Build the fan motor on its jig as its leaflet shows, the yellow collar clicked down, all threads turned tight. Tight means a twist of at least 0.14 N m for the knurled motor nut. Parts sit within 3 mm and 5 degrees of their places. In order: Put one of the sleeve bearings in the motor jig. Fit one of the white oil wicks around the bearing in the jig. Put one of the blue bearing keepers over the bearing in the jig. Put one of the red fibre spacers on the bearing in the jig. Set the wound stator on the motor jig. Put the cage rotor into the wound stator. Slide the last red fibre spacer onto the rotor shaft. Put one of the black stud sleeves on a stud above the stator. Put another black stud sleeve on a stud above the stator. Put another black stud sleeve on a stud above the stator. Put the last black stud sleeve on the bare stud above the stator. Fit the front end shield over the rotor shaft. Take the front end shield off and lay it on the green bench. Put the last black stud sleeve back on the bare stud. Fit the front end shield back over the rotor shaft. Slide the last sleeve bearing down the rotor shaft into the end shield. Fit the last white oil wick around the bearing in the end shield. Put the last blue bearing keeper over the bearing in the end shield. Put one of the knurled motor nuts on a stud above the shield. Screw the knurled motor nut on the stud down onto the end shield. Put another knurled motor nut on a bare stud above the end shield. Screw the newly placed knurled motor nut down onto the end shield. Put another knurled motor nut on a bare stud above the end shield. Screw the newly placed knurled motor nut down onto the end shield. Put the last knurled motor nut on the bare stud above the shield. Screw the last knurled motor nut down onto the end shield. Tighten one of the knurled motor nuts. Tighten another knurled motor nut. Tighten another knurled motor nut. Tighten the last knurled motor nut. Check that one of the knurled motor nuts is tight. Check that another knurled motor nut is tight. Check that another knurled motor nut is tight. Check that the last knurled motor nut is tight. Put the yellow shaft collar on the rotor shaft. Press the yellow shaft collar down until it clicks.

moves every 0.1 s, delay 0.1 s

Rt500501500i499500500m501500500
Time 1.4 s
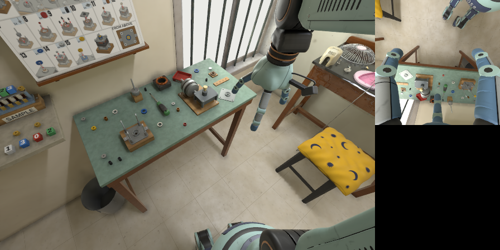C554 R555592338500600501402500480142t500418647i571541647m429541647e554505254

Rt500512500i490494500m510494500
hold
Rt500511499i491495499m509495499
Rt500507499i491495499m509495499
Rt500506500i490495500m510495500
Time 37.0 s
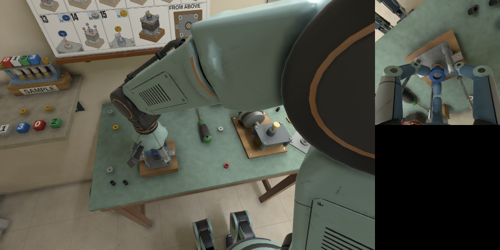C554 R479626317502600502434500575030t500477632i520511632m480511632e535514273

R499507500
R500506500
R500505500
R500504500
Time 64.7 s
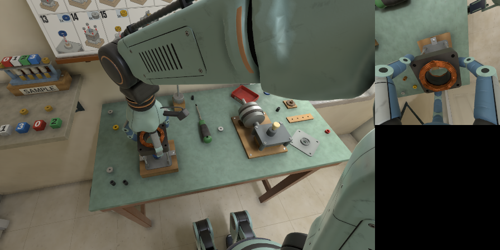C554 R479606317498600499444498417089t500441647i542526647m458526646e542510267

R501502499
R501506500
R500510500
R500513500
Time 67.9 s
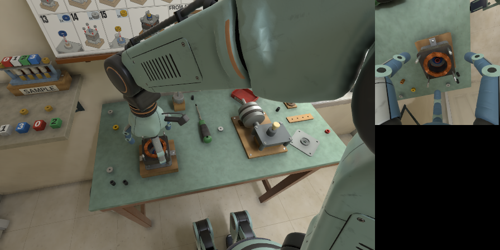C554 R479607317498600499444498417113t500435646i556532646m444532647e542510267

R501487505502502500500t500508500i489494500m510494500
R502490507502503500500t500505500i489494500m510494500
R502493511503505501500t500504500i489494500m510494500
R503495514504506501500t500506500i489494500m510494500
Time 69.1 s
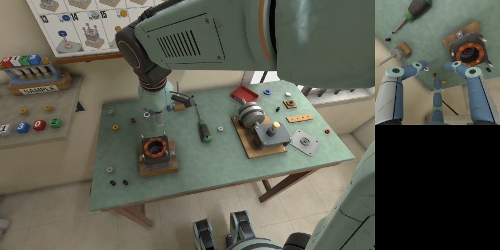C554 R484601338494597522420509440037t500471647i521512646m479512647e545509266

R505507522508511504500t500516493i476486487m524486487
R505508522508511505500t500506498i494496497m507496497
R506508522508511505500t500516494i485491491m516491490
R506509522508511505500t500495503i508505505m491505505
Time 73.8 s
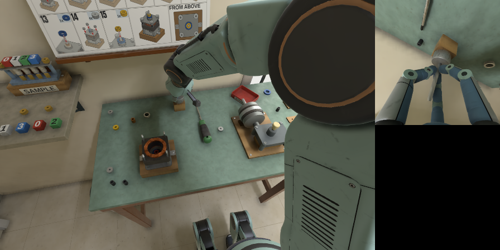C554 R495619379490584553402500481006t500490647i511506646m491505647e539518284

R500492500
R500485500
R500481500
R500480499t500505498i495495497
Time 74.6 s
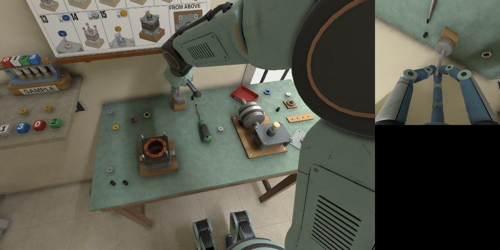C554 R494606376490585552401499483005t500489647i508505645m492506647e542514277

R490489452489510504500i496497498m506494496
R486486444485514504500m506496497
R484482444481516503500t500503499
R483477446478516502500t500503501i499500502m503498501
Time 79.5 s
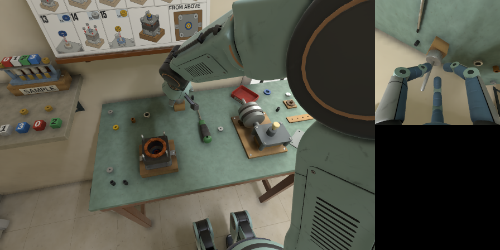C554 R493616373490584553402500481028t500478647i519511646m481511646e540515279

R502504508
R503505510
R504505511
R504505510
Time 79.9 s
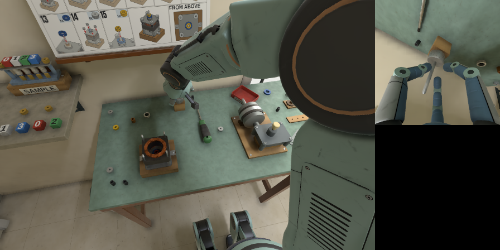C554 R494617376490584553402500481029t500478647i519511646m481511646e539517282

R503504508
R502502505
R501501503
hold
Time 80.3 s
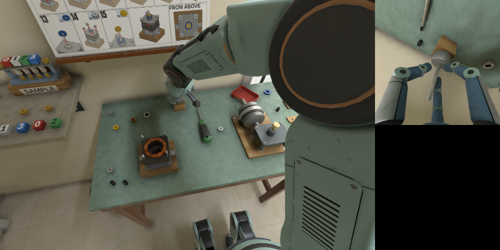C554 R495619379490584553402500481029t500478647i519511646m481511646e539518284

hold
Rt500505500i496498500m503498500
hold
Rt500505500i496498500m504498500
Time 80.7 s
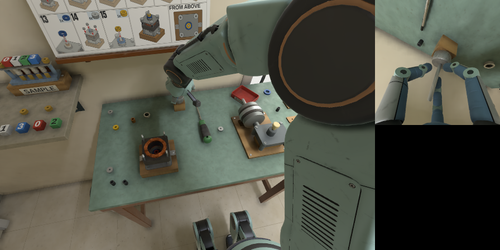C554 R495619379490584553402500481023t500481647i517510646m483510646e539518284

Rt500505500i496498500m504498500
Rt500505500i496498500m504498500
Rt500505500i496498500m504498500
Rt500505500i496497500m504498500
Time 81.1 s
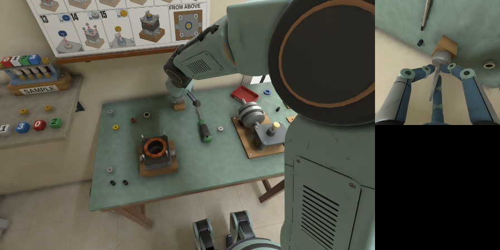C554 R495619379490584553402500481013t500487647i513508646m487508646e539518284

Rt500505500i496497500m504498500
Rt500505500i496497500m504497500
Rt500501500i500500499m504497500
Rt500503498i496498498m503498498
Rt500506496i492495495m507496495
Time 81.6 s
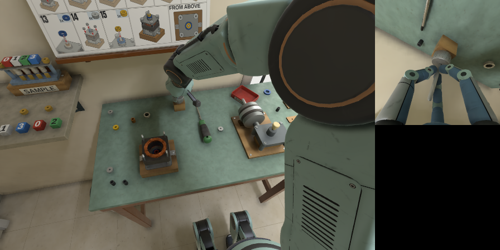C554 R495619379490584553402500481007t500490647i510506647m490506647e539518284

hold
Ri493496496
Ri494496497
Rm506497497
hold
R500499500
R500498500
R500496500
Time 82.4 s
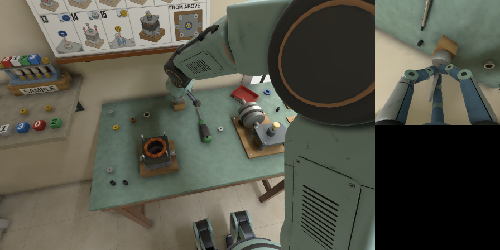C554 R495619379490584553402500481006t500491646i510506646m490506646e539518284

R500494500
R500492500t500506497i492495496m507495496
R500490500i491495495m508495495
R500488500t500507497i490494495m509494495
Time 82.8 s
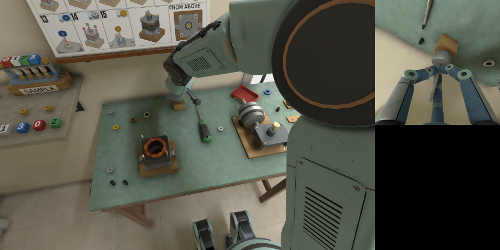C554 R495616379490584553402500481005t500491646i510506646m490506646e539517283

R500490500i491494495
R500492500t500507496m508495495
hold
hold
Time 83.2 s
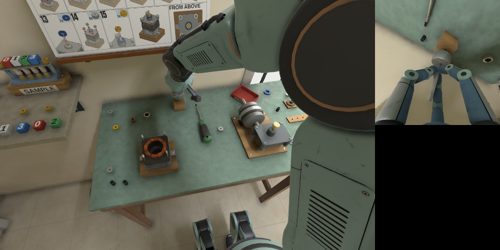C554 R495613379490585553402500481005t500491646i510505646m491506646e540516281

hold
R500492500
R500485499
R499484494500501501500
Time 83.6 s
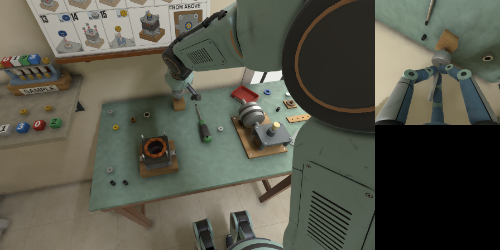C554 R495610379490584553402500481005t500491646i510505646m491506646e541516280

R498487487499502501500
R495489473496505502500
R492490459491509503500
R488486450487512504500
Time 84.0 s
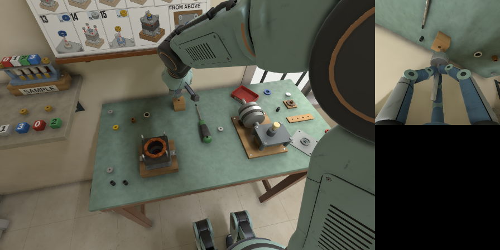C554 R493605368491587548401496489004t500491646i509505646m491506645e543512273

R485482446483514504500
R484477447480515502500
R483473449479515501500
R482471449480514500500m506494496
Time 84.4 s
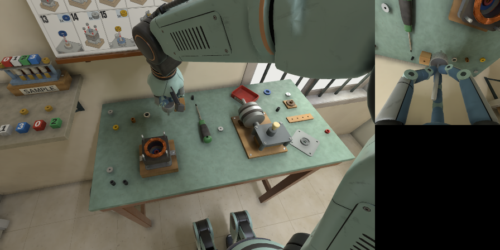C554 R487596345496597525401492512004t500491646i509505646m492506645e545510267

R483472448482513499500
R486476449486511499500
R488481454489509499500
R491490465492506499500
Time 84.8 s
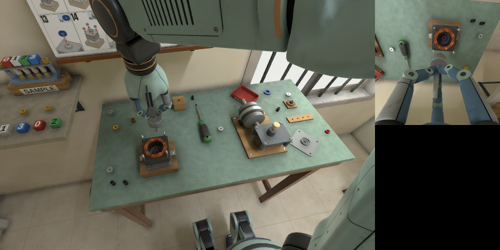C554 R481586323499600505404498529004t500491646i509505646m491505645e546509264

R494502477495504499500
R497516489
R500526496
R500527500
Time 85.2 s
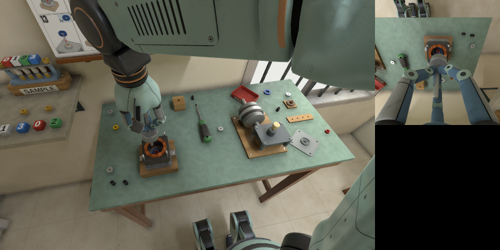C554 R479592316500600501406500533004t500491646i509505646m491505645e545509264

R500523500
R500513500
hold
R501499500
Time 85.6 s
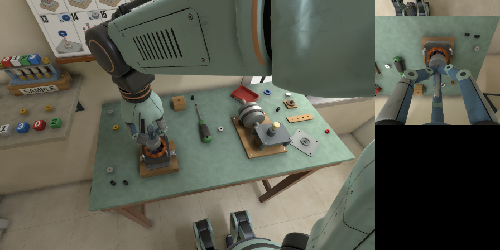C554 R479599317500600501405500533004t500491646i509505646m491505645e544509265

hold
hold
R500500500
R500501500501500500500
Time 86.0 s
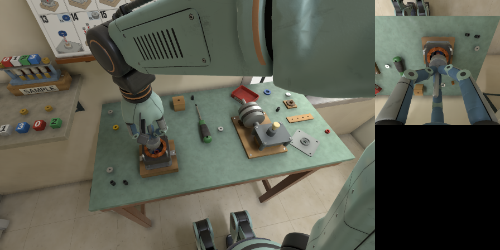C554 R479599317500600501405500533004t500491646i509505646m491505645e544509265

R500503499502500500500
R500503499504500500500
R500504499504500500500
R500504499504500500500
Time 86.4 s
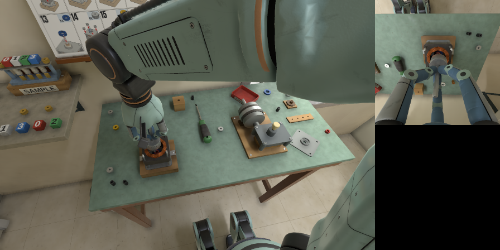C554 R479600317500600505406499533004t500491646i509505646m491505645e545509264

R500503499503500500500
R500502499502500500500
hold
hold
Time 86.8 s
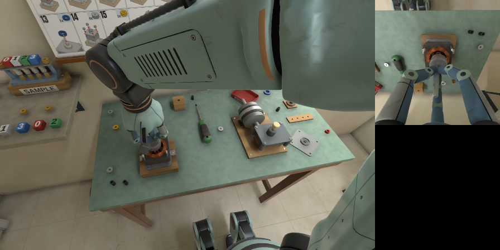C554 R479602316500600508406498533004t500491646i509505646m491505645e545509264

hold
hold
hold
R501500500
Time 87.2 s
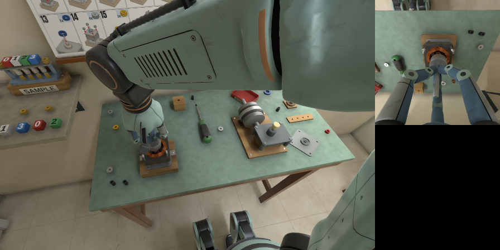C554 R479602316500600508406498533004t500491646i509505646m491505645e545509264

R502501500t500508496i493494495m505494496
hold
R500501500
R500502500
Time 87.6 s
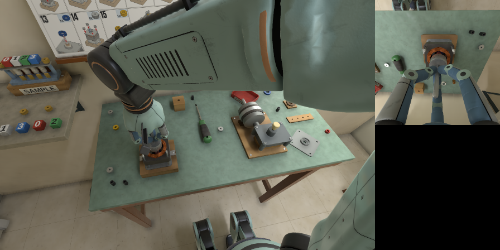C554 R480602316500600508406498533004t500491646i509504646m491504645e545509264

R500502500
R500502500
R500503500
R500503500
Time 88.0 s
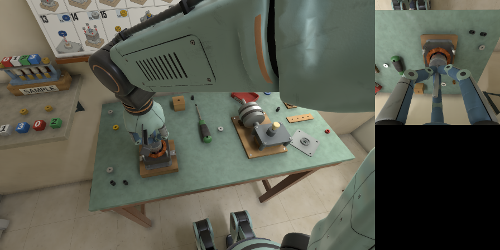C554 R479604316500600508406498533004t500491646i509504646m490504645e545509264

R500503500
hold
hold
hold
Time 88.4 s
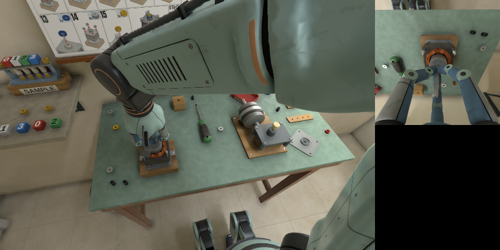C554 R479605316500600508406498533004t500491646i509504646m490504645e544509264

R500500500
R499502500
R499503500
R499504499
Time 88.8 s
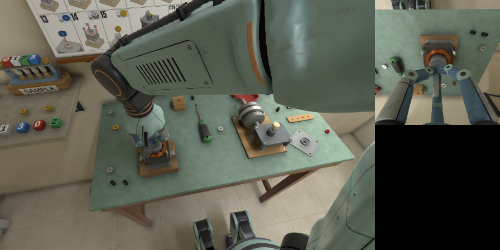C554 R479606316500600508406498533004t500491646i509504646m490504645e544509265

R500506499
R500508500
R500509500
R500509500i493496497m507496497
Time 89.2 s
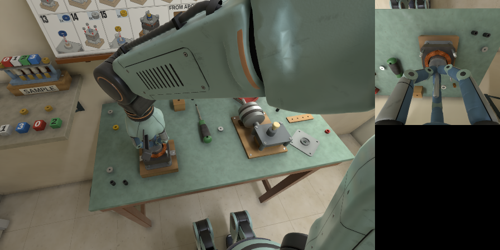C554 R479610316500600508406498533004t500491646i509503645m490504645e543509266

R500507500
R500506500
R500505500
R500504499i493497496m508494495
